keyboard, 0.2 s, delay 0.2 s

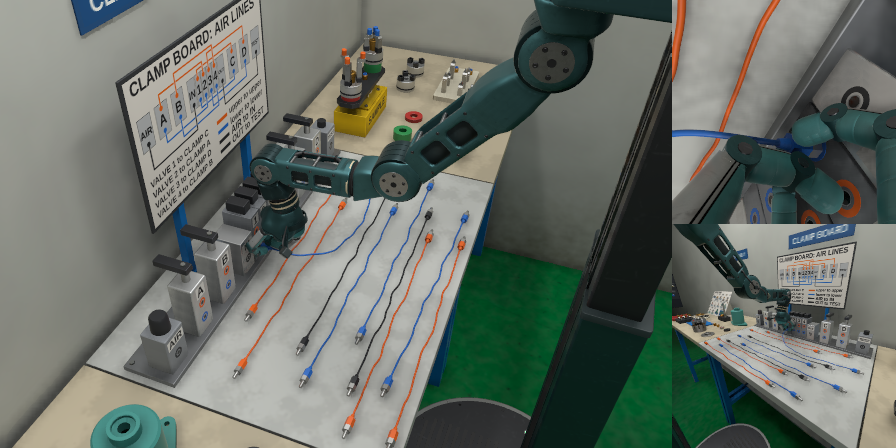R -147 937 1032, -35 93 15, -85 -38 36, 24, tips 0 29 103, 13 8 134, -14 8 134. Base. Camera 973, 0 64 77, 100 0 0

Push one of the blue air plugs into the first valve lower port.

> r3 s1 x15 index 5 3 3 middle -5 3 4
